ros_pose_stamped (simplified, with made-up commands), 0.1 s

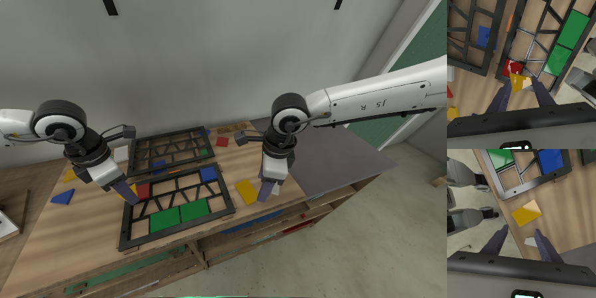R 389 -120 88, 0 1 -100, 98 -21 0, 70. L 367 283 87, 0 1 -100, -68 -74 -1, 53. Base. Head 0 46. Camera 151 0 500, 70 0 -72, 0 -100 0
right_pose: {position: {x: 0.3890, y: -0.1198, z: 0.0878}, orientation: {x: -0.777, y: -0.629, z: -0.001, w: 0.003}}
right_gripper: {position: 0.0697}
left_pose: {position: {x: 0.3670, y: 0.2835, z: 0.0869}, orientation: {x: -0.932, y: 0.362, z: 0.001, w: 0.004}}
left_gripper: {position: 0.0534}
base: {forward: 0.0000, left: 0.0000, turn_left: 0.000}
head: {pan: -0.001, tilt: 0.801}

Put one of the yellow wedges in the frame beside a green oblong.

right_pose: {position: {x: 0.4099, y: -0.1578, z: 0.0818}, orientation: {x: -0.796, y: -0.605, z: 0.002, w: -0.001}}
left_pose: {position: {x: 0.3680, y: 0.2336, z: 0.0829}, orientation: {x: -0.870, y: 0.492, z: -0.001, w: 0.000}}
left_gripper: {position: 0.0387}
